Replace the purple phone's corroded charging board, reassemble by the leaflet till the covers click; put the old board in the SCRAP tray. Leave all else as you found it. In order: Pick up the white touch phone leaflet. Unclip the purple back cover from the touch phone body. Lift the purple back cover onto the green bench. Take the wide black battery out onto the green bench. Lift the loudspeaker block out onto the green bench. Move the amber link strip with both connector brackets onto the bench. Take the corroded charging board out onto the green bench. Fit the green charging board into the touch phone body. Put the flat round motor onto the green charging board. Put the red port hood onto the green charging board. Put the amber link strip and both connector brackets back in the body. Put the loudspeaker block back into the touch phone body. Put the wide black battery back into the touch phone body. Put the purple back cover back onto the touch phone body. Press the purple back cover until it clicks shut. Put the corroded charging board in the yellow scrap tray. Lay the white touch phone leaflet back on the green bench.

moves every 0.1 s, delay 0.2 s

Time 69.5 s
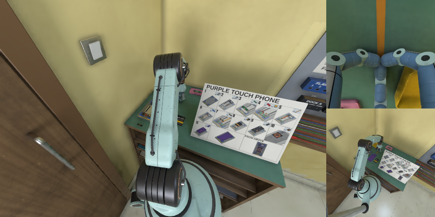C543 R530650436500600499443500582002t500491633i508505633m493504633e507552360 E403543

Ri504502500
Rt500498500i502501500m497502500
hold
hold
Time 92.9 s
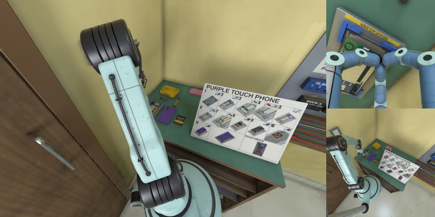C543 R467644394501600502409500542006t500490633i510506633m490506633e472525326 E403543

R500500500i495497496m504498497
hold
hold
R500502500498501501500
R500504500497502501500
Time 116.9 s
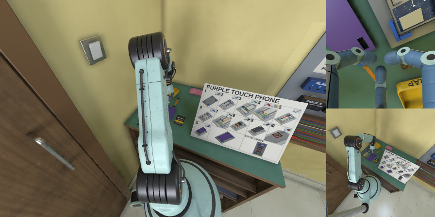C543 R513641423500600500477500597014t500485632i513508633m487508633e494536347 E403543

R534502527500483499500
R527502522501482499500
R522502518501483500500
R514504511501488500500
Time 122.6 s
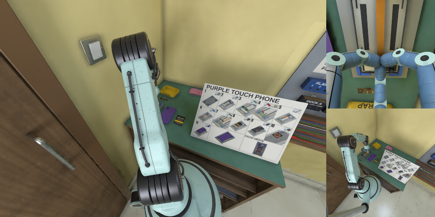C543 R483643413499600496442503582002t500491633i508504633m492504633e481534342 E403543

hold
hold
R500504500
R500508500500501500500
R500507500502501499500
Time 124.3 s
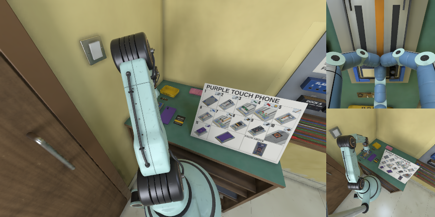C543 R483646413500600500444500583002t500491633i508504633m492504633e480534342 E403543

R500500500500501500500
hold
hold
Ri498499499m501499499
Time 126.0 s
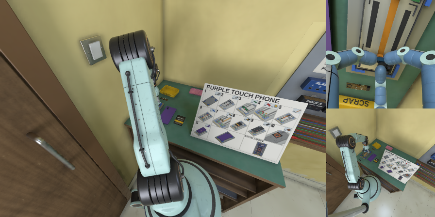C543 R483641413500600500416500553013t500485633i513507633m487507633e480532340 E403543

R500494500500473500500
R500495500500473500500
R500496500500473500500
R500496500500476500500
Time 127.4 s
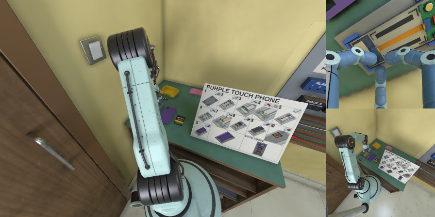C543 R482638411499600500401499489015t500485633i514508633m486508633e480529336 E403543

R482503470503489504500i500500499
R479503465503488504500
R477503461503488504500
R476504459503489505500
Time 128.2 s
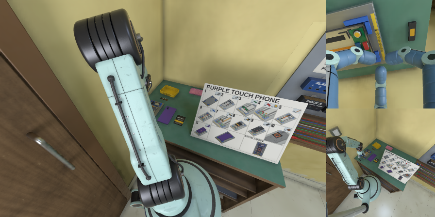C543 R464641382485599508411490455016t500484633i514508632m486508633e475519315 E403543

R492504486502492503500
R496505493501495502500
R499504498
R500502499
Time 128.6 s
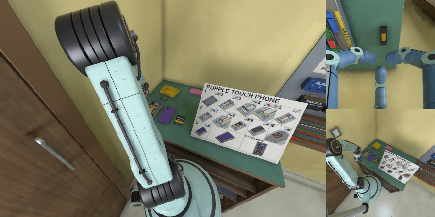C543 R460643375480598510418489444016t500484633i514508632m486508633e474517310 E403543

hold
hold
R500507500
R500514500
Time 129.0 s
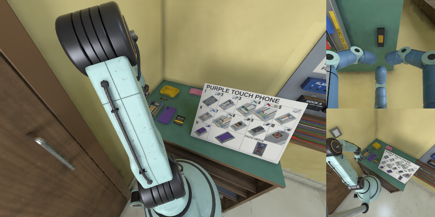C543 R460643375480597510418489444016t500484633i514508632m486508633e474517311 E403543

R499516500
R499513500
R500508499
hold
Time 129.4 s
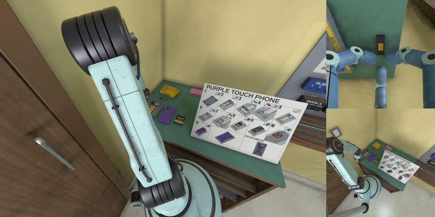C543 R460649375480597510418489444016t500484633i514508632m486508633e473520315 E403543

hold
hold
Rt500505500i496498500m505497500
hold
Rt500505500i496498500
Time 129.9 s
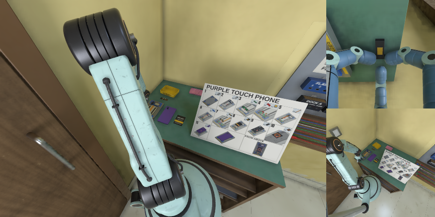C543 R460650374480597510418489444012t500486633i512507633m488507633e473520316 E403543

Rt500499500i500499500m505497500
Rt500499499i501499499m505497500
Rm505497500
Rt500503498i497498498m501499498
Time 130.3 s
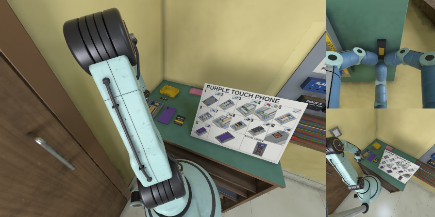C543 R460650374480597510418489444008t500486633i512508633m493504633e473520316 E403543

Rt500503499
R500498500i497498499
R500495501i498497499
R500493501
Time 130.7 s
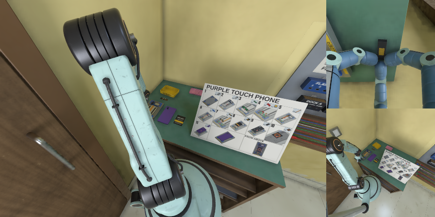C543 R460650374480597510418489444006t500487633i511508633m495503631e473520315 E403543

R500492500
R500494500
hold
hold
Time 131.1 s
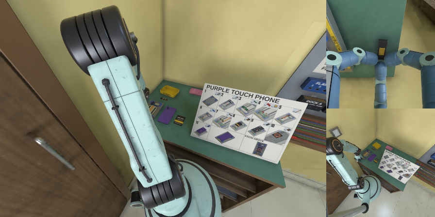C543 R460647375480597510418489444006t500487633i511508633m494503631e474519313 E403543

hold
R500494501500499500500
R502488504500498500500
R506488512500497500500
R510491521500496500500
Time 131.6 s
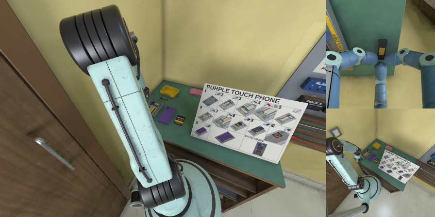C543 R460644375480597510419489443006t500487633i511508633m494503631e474518312 E403543

R513495530500496500500
R515498533500496500500
R514500530500496500500
R512501525500496500500
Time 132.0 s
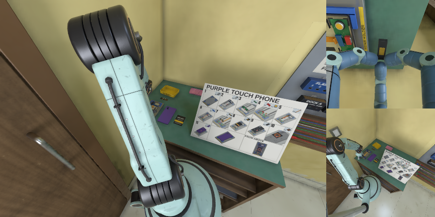C543 R466641387479597508422488438006t500487633i511508633m494503631e477520319 E403543

R508504517501497500500
R504506509
R501504503
hold
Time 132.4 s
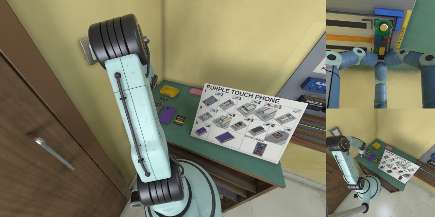C543 R469643394479597507425488434006t500487633i511508633m494503631e478523326 E403543

hold
R500503500
R501506500
R501505500
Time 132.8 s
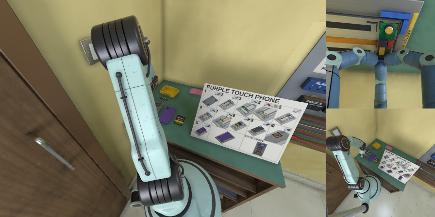C543 R469644395479597508425489434006t500487633i511508633m494503631e478523327 E403543

R500503500
R500502500
hold
R500501500
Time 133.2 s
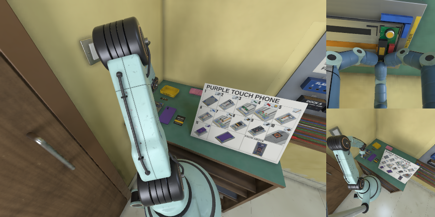C543 R469645395479597508425489435006t500487633i511508633m494503631e478524328 E403543

hold
hold
hold
Rt500502499i499497499
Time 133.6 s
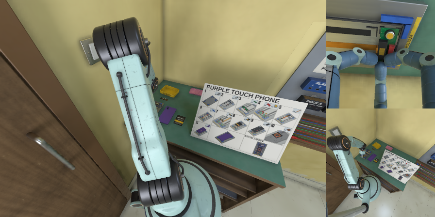C543 R469646395479597508425489435006t500487633i511508633m494503631e478524328 E403543

Rt500501500i500499500
Rt500499500i501501500m499501500
Rt500497500i503502500m497502500
hold
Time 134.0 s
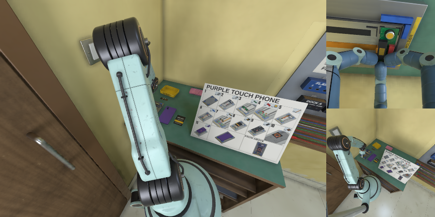C543 R469646395479597508425489435007t500486634i511508633m494503631e478524328 E403543

Rt500499500i502501500m498501500
hold
hold
hold
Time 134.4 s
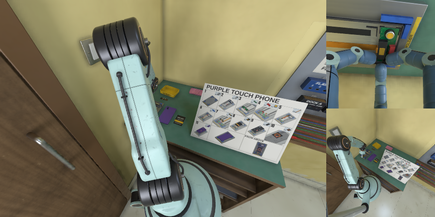C543 R469646395479597508425489435012t500484633i513510633m491505631e478524328 E403543

Ri501500501
R500499500
R500495500i502500501
R500490500i501500500
R500486499i499499500m497502501
R500485500t500501499i498498499m496502501
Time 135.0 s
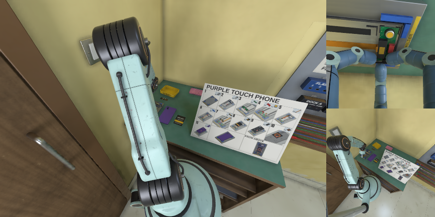C543 R469643395479597508425489434012t500484633i514510633m491505631e478523326 E403543

R500489500
hold
Ri500499500
hold
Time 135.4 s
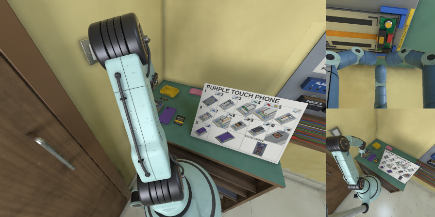C543 R469639395479597508425489435013t500485633i512508633m488507632e479522324 E403543

Rt500498501i499499500m501500500
Rt500497502i502501501m498501501
Rt500497502
Rt500497502i502501501m498501501
Rt500497501i502501501m498501501
Rt500498501i502501501m498501501
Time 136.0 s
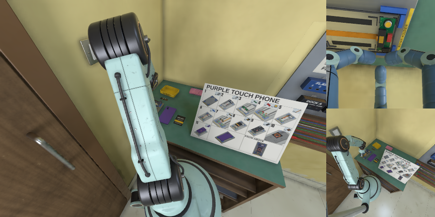C543 R469639395479597508425489434018t500481635i514508633m486508633e479522324 E403543

Rt500498501i502501501m498501501
Rt500498501i502501501m498501501
Ri502501501m498501501
Rm498501501
Rt500499500
Rt500499500i501501501m499501501
Rt500499500
R501500500t500487503i503502504m497502504
R505499499499504499500
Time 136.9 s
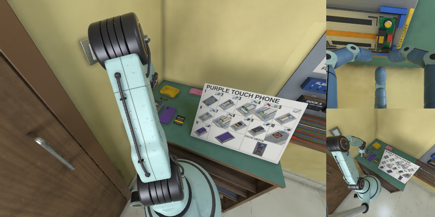C543 R469639395479597508425489434026t500478636i518510636m482510635e479522324 E403543

R511497498498509499500t500488502i503502503m497502503
R519497496497515500500t500492500i503502503m497502503
R527499495496520500500t500495500i503502503m497502503
R535500494496522499500i503502503m497502503
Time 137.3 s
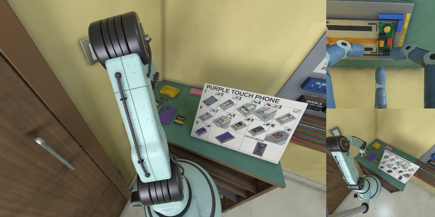C543 R476638393480598508415487449043t500462639i522513641m478513640e480521323 E403543

R541500492496522498500t500499501i504502503m497502503
R546500491495522497500t500498503i504502503m497502503
R548500491495522497500t500496504i504502503m496502503
R549501490496523497500t500495504i504502503m496502503
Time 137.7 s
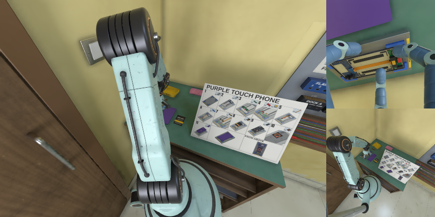C543 R491638391485599508404487476050t500460640i526515644m475515644e486520322 E403543

R548501490496522497500t500494503
R545501491495522496500t500493503
R540503493495522495500t500494502
R531506495495522495500t500496501
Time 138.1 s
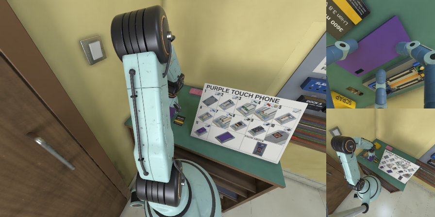C543 R512638386490599505401490510062t500452645i530517647m471517647e493519323 E403543

R523509496496521495500
R513510498497515496500
R504510499498509497500
R500506500499504498500
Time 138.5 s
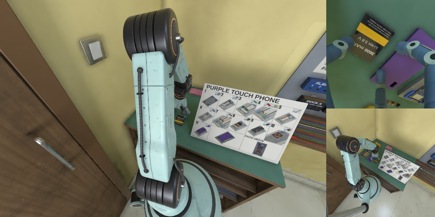C543 R523642384498600501408498540064t500448646i530517647m471517647e496520326 E403543

hold
R500500500
hold
R500501500
R500504500
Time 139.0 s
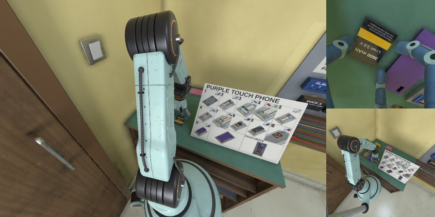C543 R523643384499600500409499542064t500448646i530517647m471517647e496521327 E403543

R501507500500501501500
R501508500
R500506500
R500503500
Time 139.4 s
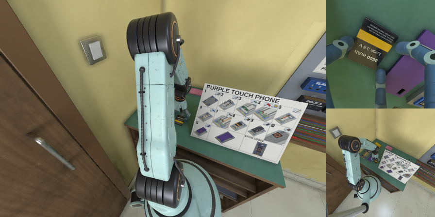C543 R523646384498600500410498543064t500448646i530517647m471517647e497522329 E403543

R500501500
hold
hold
Rt500511501i495497501m505497501
hold
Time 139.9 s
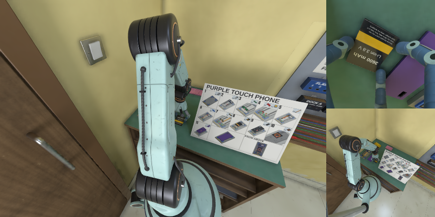C543 R523647384498600500410498543064t500448646i530517647m471517647e497522329 E403543

Rt500512500i495497500m505497500
Rt500514498i494495499m506495499
Rt500516497
R500502500500500500500t500514497m503495499
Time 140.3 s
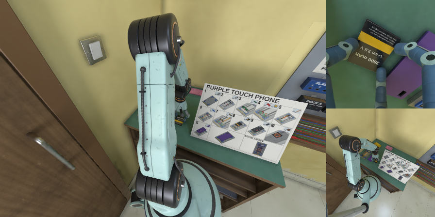C543 R523646385499600500410499543051t500459647i526516648m475516648e497522329 E403543

Ri498495499
Rm501495499
Ri499495500m500495500
hold
R499502500
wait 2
R500500500
R500497500
R500492500
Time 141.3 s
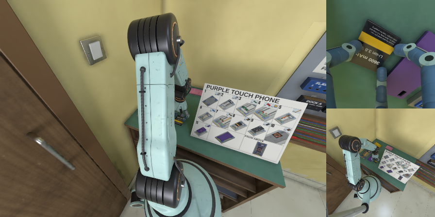C543 R523646384499600500410499543051t500461647i525518649m475518649e497522329 E403543

R500489500
R500492500
hold
hold
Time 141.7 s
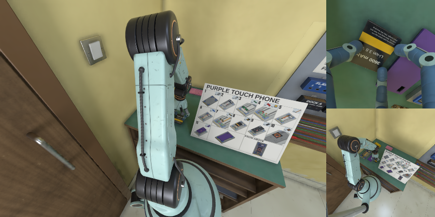C543 R523643384499600501410499543051t500461647i525518649m475518649e496521327 E403543

hold
R498494500
R496488502
R488487505
R479490509
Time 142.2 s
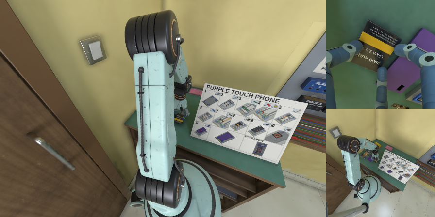C543 R522641384499600501410498543051t500461647i525518649m475518649e496520325 E403543

R470493514
R463496517
R458499519
R456500520
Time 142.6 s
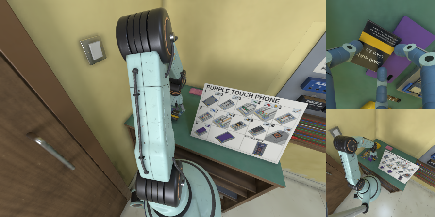C543 R510637390499600500410499543051t500461647i525518649m475518649e490520325 E403543

R456500520
R457500519
R460501518
R465501516
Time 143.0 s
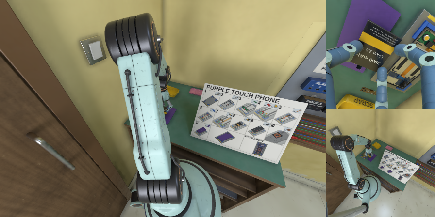C543 R493637398499600500410499543051t500461647i525518649m475518649e483524329 E403543

R472502513501500501500
R477503510
R486505506
R494507503
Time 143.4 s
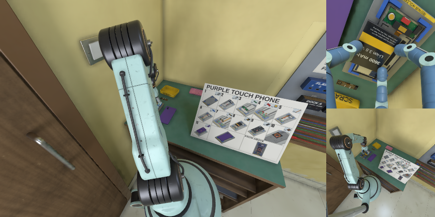C543 R478638404499600501410499543051t500461647i525518649m475518649e478527332 E403543

R499505501
hold
R500500500
hold
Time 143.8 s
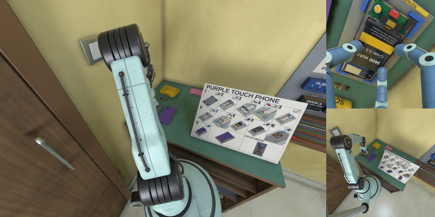C543 R477640405499600501410498543051t500461647i525518649m475518649e477528333 E403543

hold
R500502500
R500504500
R500504500
R500503500
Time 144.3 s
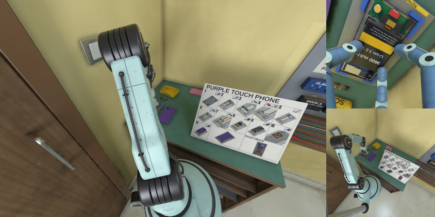C543 R476641405498600501410498543051t500461647i525518649m475518649e477528334 E403543

R500502500
hold
R500501501
hold
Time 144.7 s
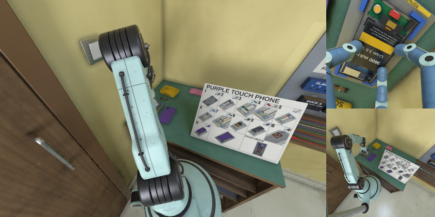C543 R476642405498600501410498543051t500461647i525518649m475518649e477528334 E403543

R500501500
hold
hold
Rt500489500i502501500m498501500
Rt500486501i504502500m496502500
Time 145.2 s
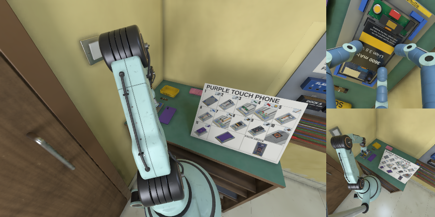C543 R476642405498600501410498543051t500461647i525518649m475518649e477529334 E403543

R500500500500500499500t500485501i505504500m495504500
Rt500486499i502502500m498502500
R500500500t500496499i500499499m500499499
Rt500502500i500497499m500497499
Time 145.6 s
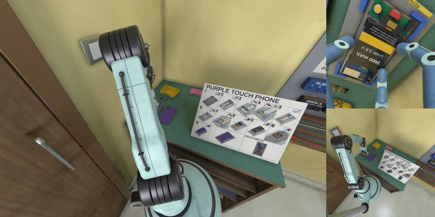C543 R476642405499600501410499543068t500445647i529521649m471520649e477529334 E403543

Rt500505500i501497498m500497498
hold
Rm499499499
Ri501498499m499498499
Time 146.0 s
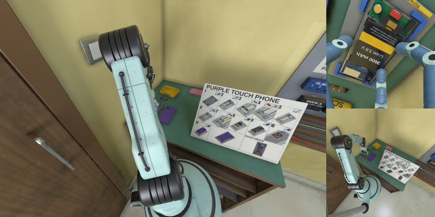C543 R476642405499600501410499543064t500447647i529518647m471518647e477529334 E403543

Ri501497499m499497499
hold
Ri501496500m499496500
R501494499m499496501
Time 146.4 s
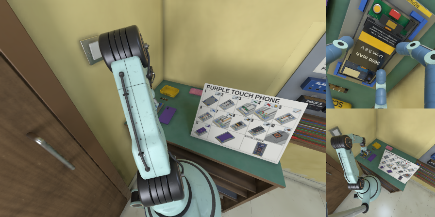C543 R476642405499600501410499543064t500447647i529517646m471517646e477529334 E403543

R501488499i500496501
R501485499i499497501m500497501
R501486500i498498501m501498501
R500491500i498500501m502500500
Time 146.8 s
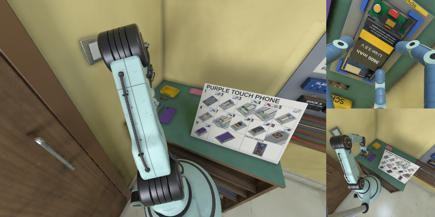C543 R476637405499600501410499543063t500447647i530515647m470515647e477527332 E403543

Ri500502499m501502499
hold
hold
Rt500489500i509506500m491506500
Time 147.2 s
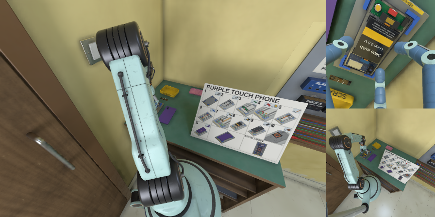C543 R476636405499600501410499543062t500447647i528516647m471516647e477527331 E403543

Ri510506500m490506500
Rt500490500i510506500m490506500
Rt500492500i507504500m493504500
hold
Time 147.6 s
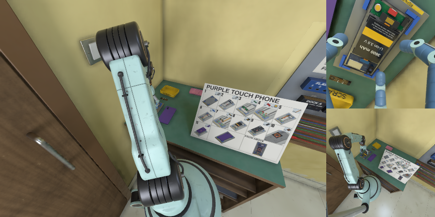C543 R476636405499600501410499543086t500436647i539522647m461522647e477527331 E403543

hold
Rm499501500
Ri501501500
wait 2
R505500499
R512501496
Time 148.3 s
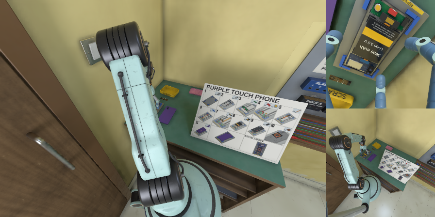C543 R476636405499600501410499543094t500431647i542524647m458524647e477527331 E403543

R518501494
R523502492
R528503490
R532504489499500499500
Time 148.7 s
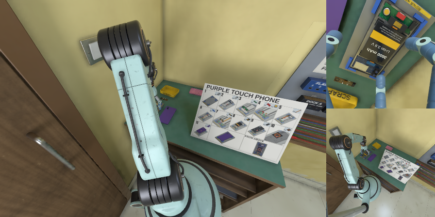C543 R484636403499600501410499543094t500431647i542524647m458524647e480525330 E403543

R533505489
R532508490
R525510492
R518512494
